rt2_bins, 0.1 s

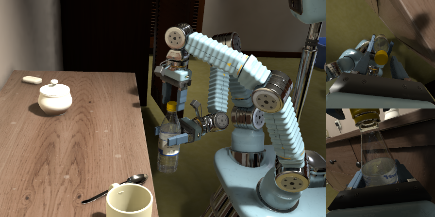R 490 93 759, 93 38 -2, 38 -93 0, 72. L 467 86 877, 0 0 -100, 53 -85 0, 56. Camera 731 1200 1398, -18 -88 -43, -98 17 7

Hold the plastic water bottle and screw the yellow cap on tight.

0 128 128 128 128 128 128 75 128 129 131 128 128 128 102
